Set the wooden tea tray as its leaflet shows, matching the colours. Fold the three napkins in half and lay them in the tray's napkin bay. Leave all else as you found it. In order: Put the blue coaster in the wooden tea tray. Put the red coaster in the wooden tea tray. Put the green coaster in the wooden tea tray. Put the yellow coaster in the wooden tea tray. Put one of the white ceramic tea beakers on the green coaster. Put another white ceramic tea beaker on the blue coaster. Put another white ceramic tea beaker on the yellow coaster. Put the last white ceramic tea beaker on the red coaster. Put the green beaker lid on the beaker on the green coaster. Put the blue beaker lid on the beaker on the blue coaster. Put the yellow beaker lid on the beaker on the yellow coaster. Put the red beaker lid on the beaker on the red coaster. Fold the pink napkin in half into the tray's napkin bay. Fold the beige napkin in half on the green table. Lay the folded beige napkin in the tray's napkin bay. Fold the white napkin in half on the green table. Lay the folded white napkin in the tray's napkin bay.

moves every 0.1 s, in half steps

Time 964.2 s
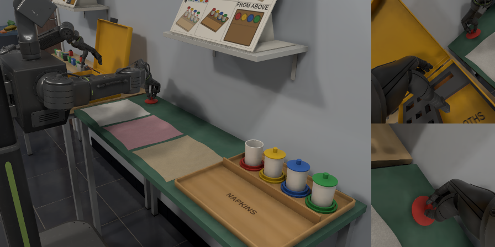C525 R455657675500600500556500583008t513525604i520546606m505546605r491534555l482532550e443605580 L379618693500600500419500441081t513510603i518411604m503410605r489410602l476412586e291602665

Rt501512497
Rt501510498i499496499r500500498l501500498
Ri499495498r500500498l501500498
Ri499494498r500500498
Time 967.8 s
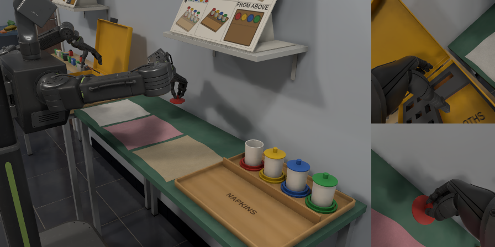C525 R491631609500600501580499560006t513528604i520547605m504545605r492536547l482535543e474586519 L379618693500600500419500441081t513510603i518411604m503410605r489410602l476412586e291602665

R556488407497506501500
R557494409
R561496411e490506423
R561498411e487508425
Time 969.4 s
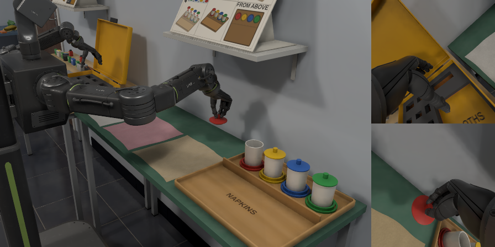C525 R530631554499600500581501559006t513527605i520546605m504544605r492536547l482535543e466593481 L379618693500600500419500441081t513510603i518411604m503410605r489410602l476412586e291602665

R561498411
R561498411501500498500e490496487
R561500411e498498495
R561498411e500498500
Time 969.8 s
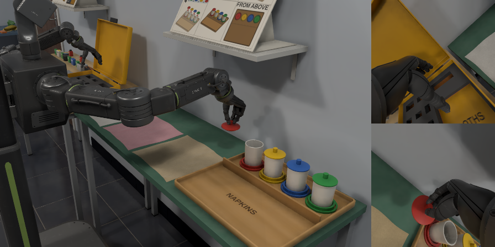C525 R540631540499600500581500559006t513527605i520546605m504544605r492536547l482535543e464593479 L379618693500600500419500441081t513510603i518411604m503410605r489410602l476412586e291602665

R560498413
R560498413t499512496
R558498418
R551498424
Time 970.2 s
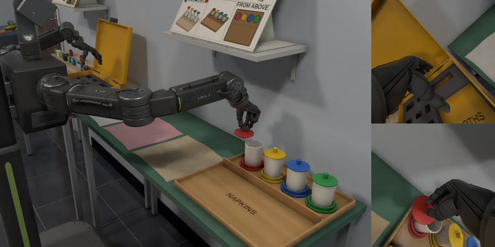C525 R551630525500600501581500559006t512527604i520546605m504544605r492536547l482535543e465593480 L379618693500600500419500441081t513510603i518411604m503410605r489410602l476412586e291602665

R543498438
R532500453
R521498468
hold
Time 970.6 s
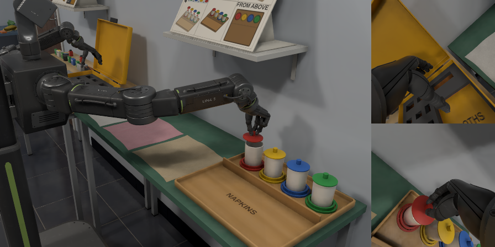C525 R557631518500600501581500559006t512527604i520546605m504544605r492536547l482535543e467594484 L379618693500600500419500441081t513510603i518411604m503410605r489410602l476412586e291602665

hold
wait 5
R497496501
hold
hold
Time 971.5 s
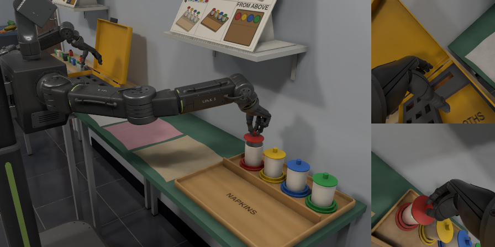C525 R557630517500600500581500559006t512527604i520546605m504544605r492536547l482535543e468593484 L379618693500600500419500441081t513510603i518411604m503410605r489410602l476412586e291602665

hold
R500504500
R500508500
R500514500t501512496m500494496
R500514500
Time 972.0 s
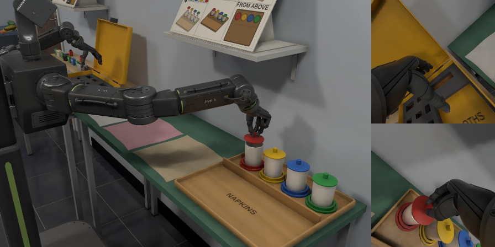C525 R557632517500600500581500559006t512527604i520546605m504544605r492536547l482535543e468594485 L379618693500600500419500441081t513510603i518411604m503410605r489410602l476412586e291602665

R500514500
R500510500
R500510500
R498510499
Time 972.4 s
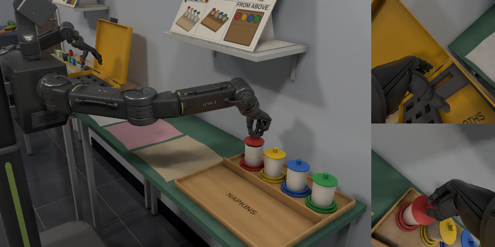C525 R558634517500600500581500559006t512527604i520546605m504544605r492536547l482535543e468595485 L379618693500600500419500441081t513510603i518411604m503410605r489410602l476412586e291602665

R498510499
R498508499
R498506499
hold
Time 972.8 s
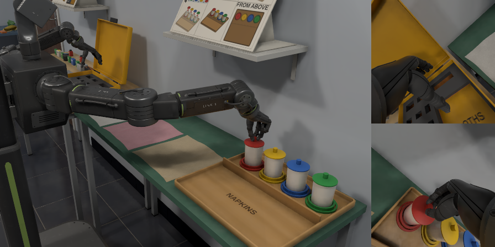C525 R558636517500600500581500559006t512527604i520546605m504544605r492536547l482535543e468595485 L379618693500600500419500441081t513510603i518411604m503410605r489410602l476412586e291602665

hold
hold
Rt501509498i499494498m500496498
Rt500503499i499498499m500499499
Rt500499500i500501500m500501500
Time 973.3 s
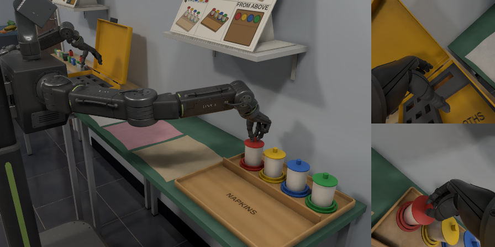C525 R558636517500600500581500559006t512526604i520546605m504545605r492536547l482535543e468596485 L379618693500600500419500441081t513510603i518411604m503410605r489410602l476412586e291602665

Rt500499500i500502500m500501500
Rt500498500i500502500m500502500
Rt500498500i500502500m500502500
Rt500495500i500507500m500508500r500500501l500499501
